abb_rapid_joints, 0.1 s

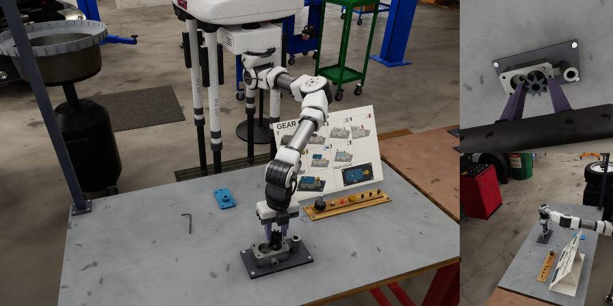R joints -10 100 110 68 72 76 -47, 829 -235 103, -1 0 -100, 12 99 0, 38. Torso joints 673. Base. Camera 1452 -618 872, -78 31 -55, 39 92 -3
MoveAbsJ [-9.9,100.3,110.4,67.8,71.7,76.0,-46.9], vmax, fine, tool0;
g_MoveTo 38.1;
Set_torso [673.2];
Set_base [0.0,0.0,0.0];

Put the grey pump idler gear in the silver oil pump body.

MoveAbsJ [-9.2,99.6,110.9,66.5,72.2,75.7,-46.6], vmax, fine, tool0;
g_MoveTo 0.4;
Set_base [0.0,-0.1,0.0];
